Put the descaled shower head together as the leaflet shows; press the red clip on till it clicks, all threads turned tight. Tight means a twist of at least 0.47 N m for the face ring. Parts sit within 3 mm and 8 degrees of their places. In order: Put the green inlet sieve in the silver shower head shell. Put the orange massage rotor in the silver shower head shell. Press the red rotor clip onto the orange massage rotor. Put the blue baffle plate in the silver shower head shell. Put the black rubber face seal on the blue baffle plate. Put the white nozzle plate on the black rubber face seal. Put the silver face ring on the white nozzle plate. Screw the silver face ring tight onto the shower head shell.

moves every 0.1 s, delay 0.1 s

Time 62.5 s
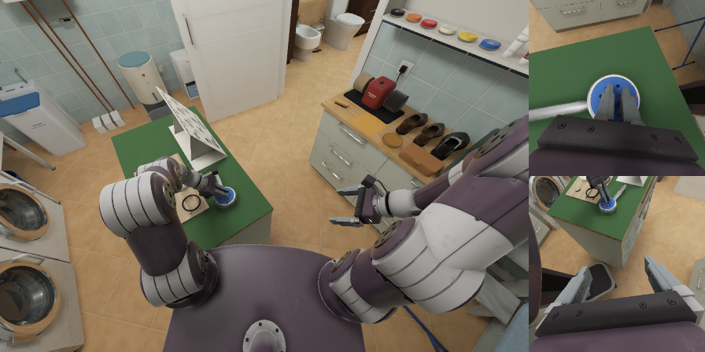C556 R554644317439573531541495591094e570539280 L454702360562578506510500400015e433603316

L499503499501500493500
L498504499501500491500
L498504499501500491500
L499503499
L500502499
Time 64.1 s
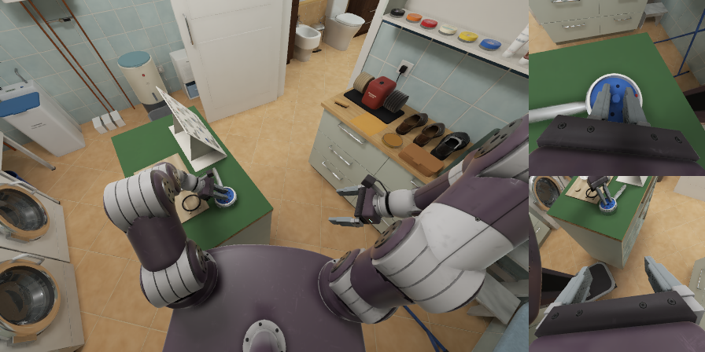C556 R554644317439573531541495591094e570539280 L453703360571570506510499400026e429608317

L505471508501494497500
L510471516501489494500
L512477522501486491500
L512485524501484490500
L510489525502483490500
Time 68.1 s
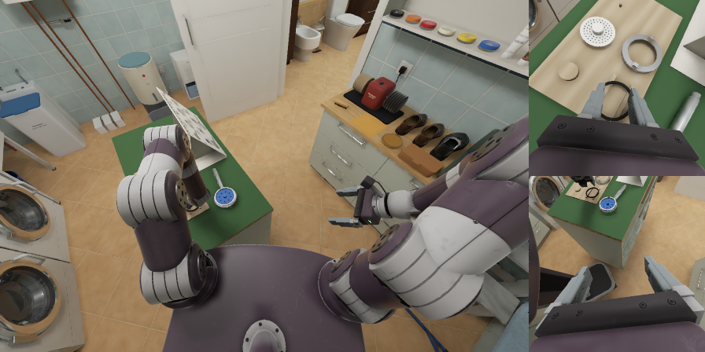C556 R554645317439573531541495591094e569540280 L408700353447577535554499584043e440587331

hold
hold
hold
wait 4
Re499500500 L501510501e501511508
L502519503500499501500
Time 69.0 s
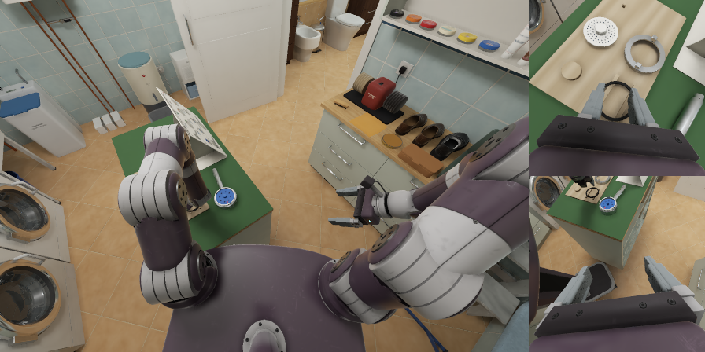C556 R554645317439573531541495591094e569540280 L408702354446577535554500584043e440589332

L502522503
L501519501
L501511499
L501503498500500500517
hold
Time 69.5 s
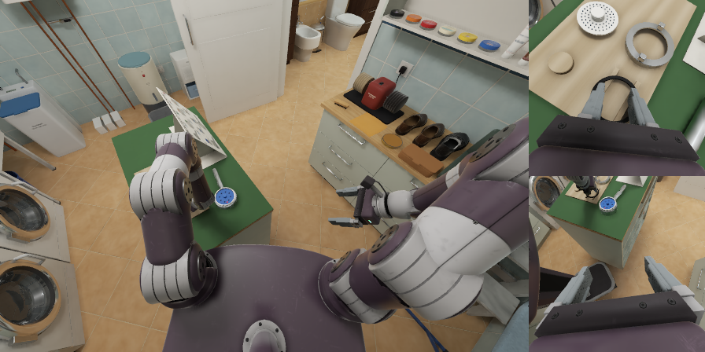C556 R554645317439573531541495591094e569540279 L409710354445576534553500585056e441597335

L500500500
hold
L499500500500501500500
hold
hold
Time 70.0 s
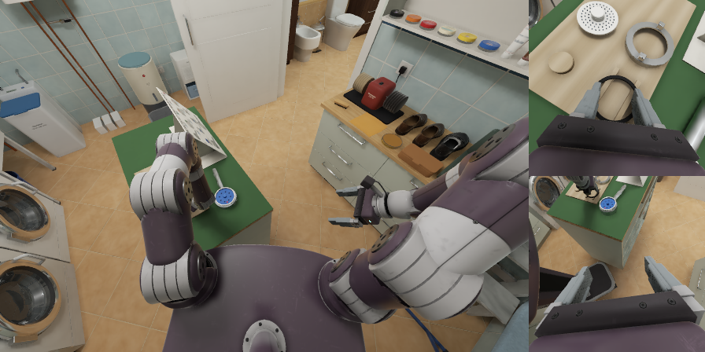C556 R554645317439573531541495591094e569540280 L409710355445576535554500584055e441597335

L499488499
L501475500
L511467502499503499500
L524468503498507498500
L539478505497511497500
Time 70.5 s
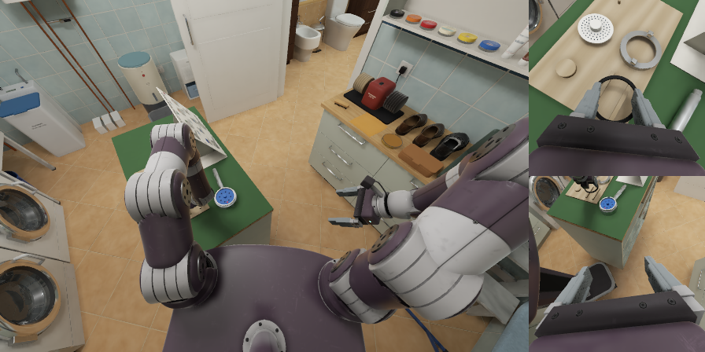C556 R554645317439573531541495591094e570540279 L414698355448577536558501581055e445584333

L550490508497514496500
L556496509497516496500
L557498508496517496500
L553501508497516495500
L546505506497513496500
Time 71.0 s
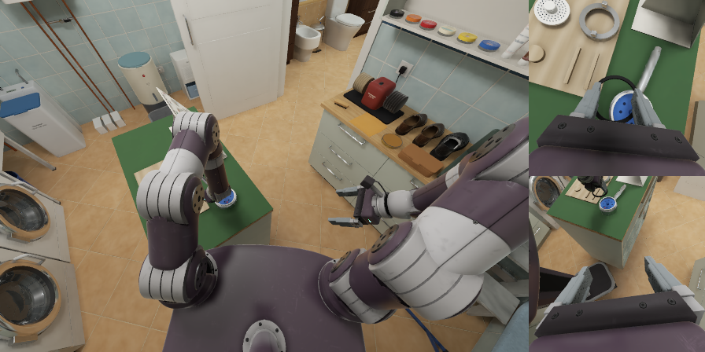C556 R554645317439573531541495591094e569540279 L441696360464583543578501563055e462579332

L528512503499508497500
L512517501
L502513499500501499500
hold
hold
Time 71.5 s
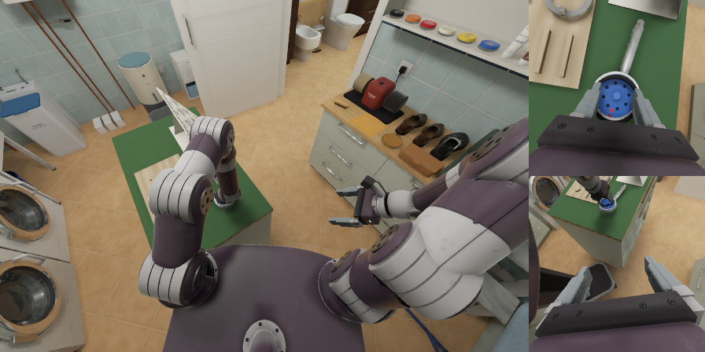C557 R554645317439573531541495591094e569540279 L449701361469584545582500557055e467584333

L500499499
hold
hold
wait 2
L500502501
L500504503500500501500
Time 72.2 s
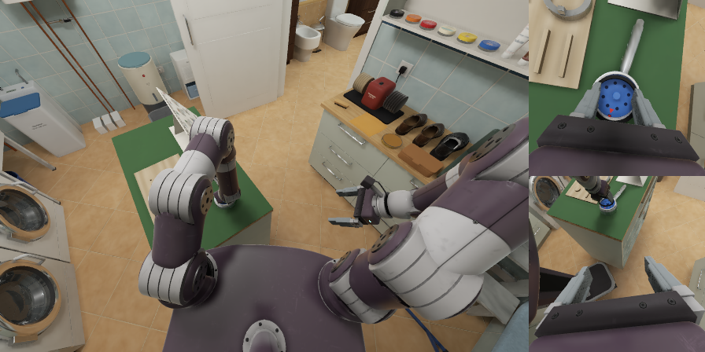C556 R554645317439573531541495591094e569540279 L449701361470584545582500557055e467584334

L500505503
L499505501
L498503500
L498502500
L498502501
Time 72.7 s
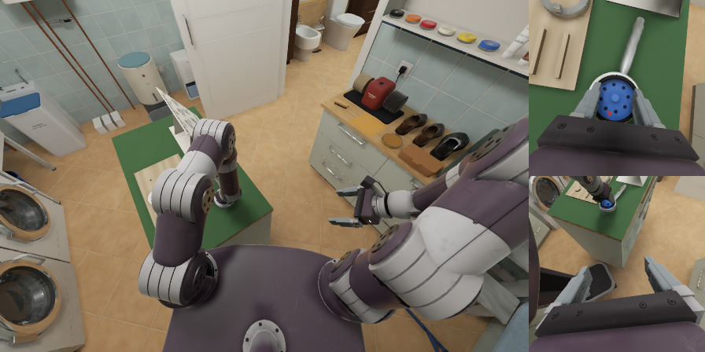C556 R554645317439573531541495591094e569540279 L449704362469584545582500557055e467587335

L499502500
L499503500503500502500
L500503499506500504500
L500502498507500505500
L500502498507500505500
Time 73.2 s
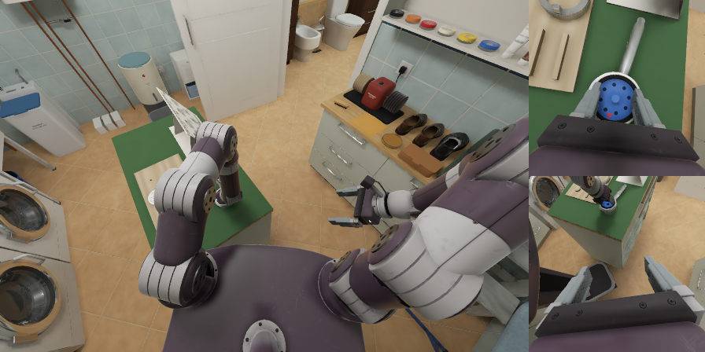C556 R554645317439573531541495591094e569540279 L449706363466580549582500557055e470591335

L500502498505501503500
hold
hold
hold
hold
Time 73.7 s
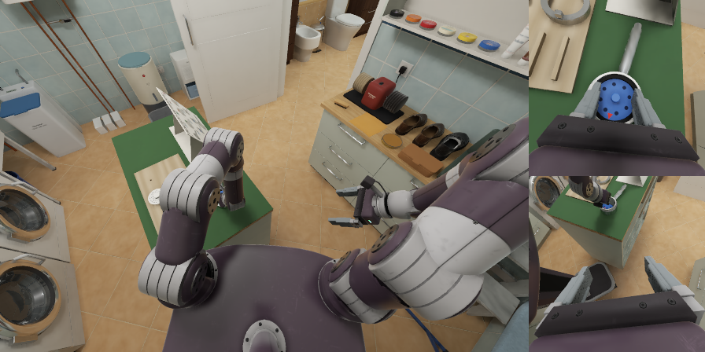C556 R554645317439573531541495591094e569540279 L449706363463576554583500556055e472594335

L499499499500500500490
hold
hold
L500499499
L500497499
L500488499
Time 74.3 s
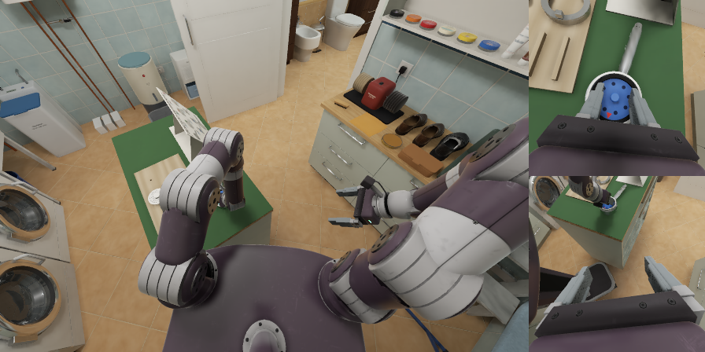C556 R554645317439573531541495591094e569540279 L449706362463576553583500556045e472593334

L500479500500500499500
L505478503500499493500
L510483507500499487500
L512493509499500484500
L513502508498500482500
